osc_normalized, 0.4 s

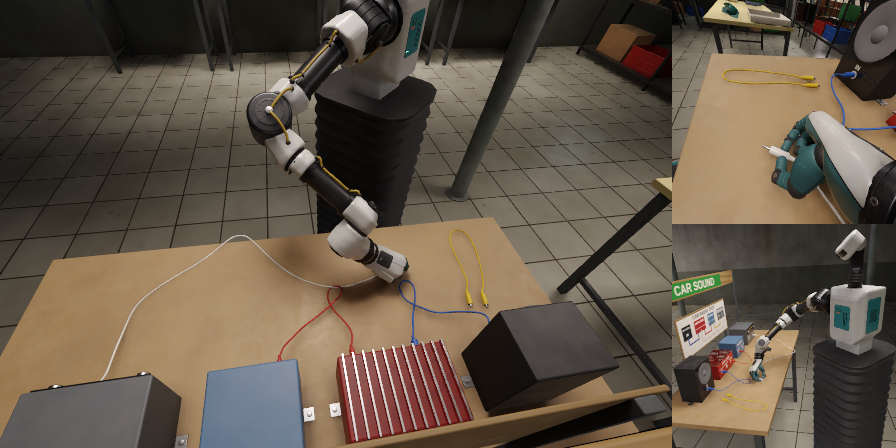R 302 -414 -4, -8 44 -89, 98 18 0, 2, tips 18 31 106, 19 53 108, 7 44 69, -10 41 61, -21 40 55. Base. Camera 447 -929 716, -37 56 -74, 81 58 3

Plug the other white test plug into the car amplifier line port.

[0.005, -0.001, 0.080, 0.000, 0.000, 0.000, 1.00, 0.010, 0.088, -0.047, 0.017, -0.073, -0.074, 0.001, 0.001, -0.031, -0.005, 0.006, -0.022, -0.003, 0.006, -0.014, 0.000, 0.000, 0.000]
